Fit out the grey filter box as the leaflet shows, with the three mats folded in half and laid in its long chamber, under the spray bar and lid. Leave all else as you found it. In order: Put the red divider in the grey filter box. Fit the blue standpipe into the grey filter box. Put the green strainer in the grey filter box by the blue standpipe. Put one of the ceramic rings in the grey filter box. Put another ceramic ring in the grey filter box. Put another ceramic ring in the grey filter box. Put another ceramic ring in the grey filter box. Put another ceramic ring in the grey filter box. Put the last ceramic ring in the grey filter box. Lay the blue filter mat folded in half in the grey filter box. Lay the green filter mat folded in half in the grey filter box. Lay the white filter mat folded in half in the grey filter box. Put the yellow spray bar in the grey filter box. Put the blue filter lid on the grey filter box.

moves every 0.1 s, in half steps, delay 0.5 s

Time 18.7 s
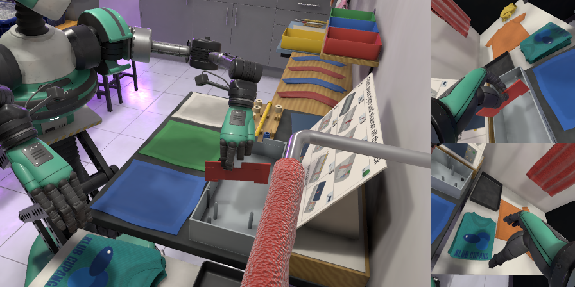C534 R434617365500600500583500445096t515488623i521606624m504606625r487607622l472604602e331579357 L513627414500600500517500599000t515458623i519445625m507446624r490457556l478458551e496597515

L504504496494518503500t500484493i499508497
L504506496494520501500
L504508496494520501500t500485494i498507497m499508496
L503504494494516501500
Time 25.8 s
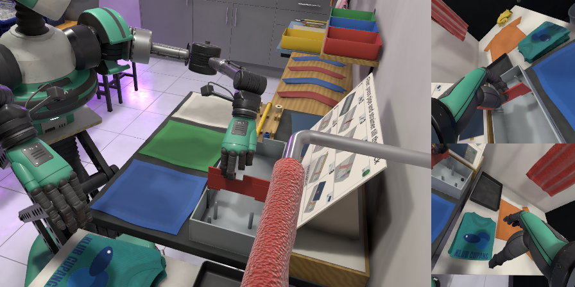C534 R434617365500600500583500445096t515488623i521606624m504606625r487607622l472604602e331579357 L515633412501600494525505597000t515459624i523446625m507445625r490457556l478458551e496600514

L500506500t503485494i499507498m499508496
L498506500
L498508500
L500508500
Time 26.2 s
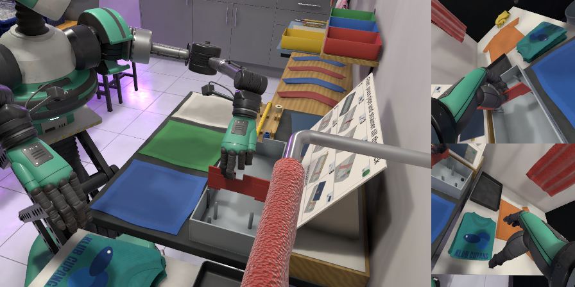C534 R434617365500600500583500445096t515488623i521606624m504606625r487607622l472604602e331579357 L515633412502600494527505596000t515459624i523446625m507445625r490457556l478458551e496600514

L500508500
L500508500
L498508502
L498506502
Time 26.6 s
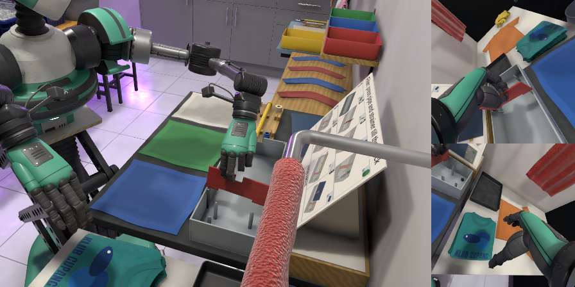C534 R434617365500600500583500445096t515488623i521606624m504606625r487607622l472604602e331579357 L515634412502600494527505596000t515459624i524446625m506445625r490457556l478458551e495601514

hold
L500502500
hold
hold
